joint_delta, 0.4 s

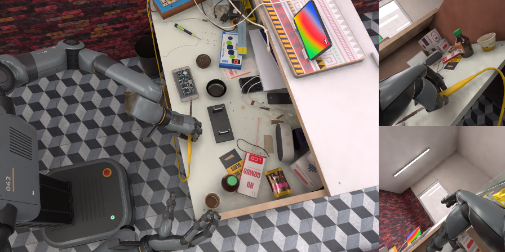R joints -10 27 -6 130 -12 -6 111, 540 -207 314, 62 78 8, 68 -59 43, 96, tips 17 -13 122, 29 106 124, 6 107 125, -18 107 121. L joints 33 43 -36 103 -149 56 -144, 591 49 40, 20 -13 -97, -93 28 -22, 11, tips 17 -32 123, 25 -59 124, 6 -61 124, -14 -62 120. Torso joints 566. Camera 531 -257 1033, 6 33 -94, 98 -21 -1

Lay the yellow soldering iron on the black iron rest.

R499499500499500501500500 L542460514464387522546489t504473489i499515494m500510496r500502499
